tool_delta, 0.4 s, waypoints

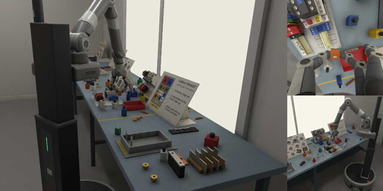R -164 498 1768, 5 100 0, 100 -5 3, 21, tips 0 -24 174, 30 95 177, 0 20 176, -30 95 176. Base. Camera 608, 1 29 96, 100 -3 0

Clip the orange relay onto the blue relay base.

R570447505501502464485t500533483i500500500m500453471r500500500 B500500500
